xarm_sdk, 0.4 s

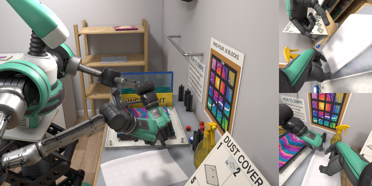R 487 -252 152, -2 49 -87, 99 12 5, 28, tips 15 17 124, 15 76 125, 6 43 74, -10 41 66, -21 39 60. L 558 -167 77, 25 5 -97, -21 98 0, 25, tips 15 -19 125, 15 -74 125, 6 -43 74, -10 -40 66, -22 -39 60. Base. Camera 443 -943 613, 4 92 -39, 100 -5 -2
right.set_servo_cartesian([487.4, -251.8, 152.1, 177.0, -29.4, 98.5])
right.set_gripper_position(245)
right.move_thumb(15.0, 17.1, 124.1)
right.move_index(15.3, 76.2, 124.9)
right.move_middle(6.0, 43.4, 74.2)
right.move_ring(-10.0, 40.6, 65.8)
right.move_little(-21.4, 39.2, 59.8)
left.set_servo_cartesian([558.3, -166.6, 77.4, -179.9, 15.0, -167.7])
left.set_gripper_position(220)
left.move_thumb(15.3, -19.0, 124.6)
left.move_index(15.3, -74.3, 125.1)
left.move_middle(6.2, -43.4, 73.8)
left.move_ring(-9.8, -40.2, 66.0)
left.move_little(-21.5, -39.3, 59.8)
base.move(0.0, 0.0, 0.0)

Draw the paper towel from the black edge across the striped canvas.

right.set_servo_cartesian([449.6, -247.5, 136.8, 175.1, -22.7, 124.9])
right.set_gripper_position(251)
right.move_thumb(14.8, 16.3, 124.3)
right.move_index(15.3, 76.4, 124.9)
right.move_middle(5.9, 43.4, 74.3)
right.move_ring(-10.1, 40.9, 65.9)
right.move_little(-20.7, 39.2, 59.8)
left.set_servo_cartesian([558.2, -166.8, 77.2, -179.9, 15.0, -167.7])
left.set_gripper_position(221)
left.move_thumb(15.6, -18.9, 124.1)
left.move_index(15.2, -74.6, 125.1)
left.move_middle(6.1, -42.8, 73.4)
left.move_ring(-9.8, -40.2, 65.3)
left.move_little(-21.4, -39.4, 59.8)
